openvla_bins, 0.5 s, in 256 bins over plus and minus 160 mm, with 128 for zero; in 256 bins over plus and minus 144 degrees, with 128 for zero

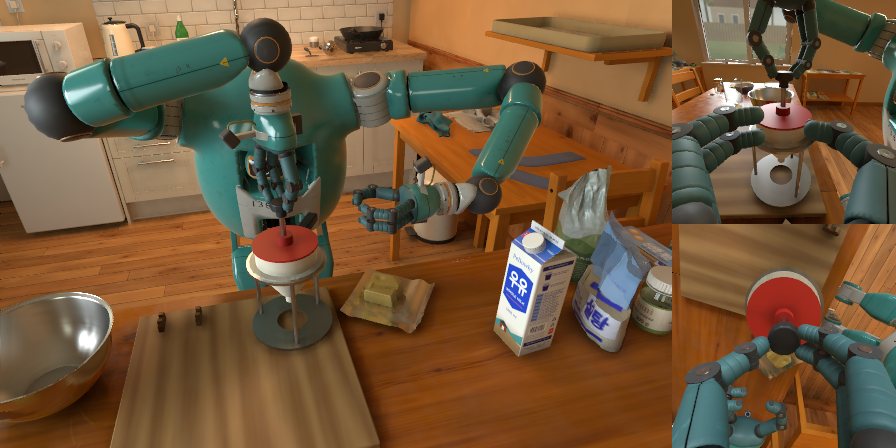R -91 -43 725, 3 86 51, -56 -40 72, 25, tips 0 -23 145, 12 21 146, -12 18 147. L 34 -28 762, -98 11 -16, -19 -47 86, 34, tips 0 27 130, 12 -25 131, -12 -25 131. Base. Camera 609, -3 -86 -50

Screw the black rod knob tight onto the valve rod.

129 135 132 129 167 151 15 128 139 123 128 119 125 128 119 125 128 128 128 128 128 128 70 128 128 128 128 128 128 128 128 128 128 128 128
